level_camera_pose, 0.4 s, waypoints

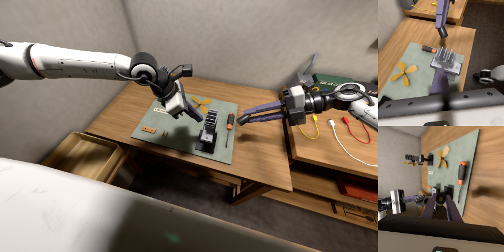R 233 392 342, -81 55 20, 50 83 -24, 30. L 38 390 330, 57 82 9, 16 0 -99, 0. Base. Head 15 53. Camera 555, 0 80 60, 100 0 0
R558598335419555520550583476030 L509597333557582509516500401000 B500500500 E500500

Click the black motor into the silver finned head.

R556597329420553528532577445000
